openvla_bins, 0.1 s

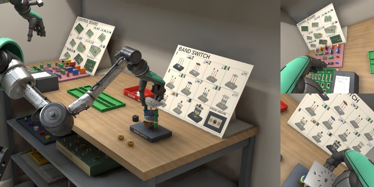R 39 28 1521, -1 94 34, 80 -20 57, 49, tips 14 14 124, 24 78 125, 7 79 125, -10 43 56, -22 42 51. L -482 -265 1868, -1 94 34, -32 32 -89, 96, tips 15 12 123, 21 -106 124, 4 -106 125, -13 -107 122, -28 -104 102. Base. Camera 1525, 1 -94 -34

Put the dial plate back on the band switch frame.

127 129 128 128 128 128 92 128 128 128 128 128 128 128 128 128 128 128 128 128 128 128 128 128 128 128 128 128 255 128 128 128 128 128 128 128 128 128 128 128 128 128 128 128 128 128 128
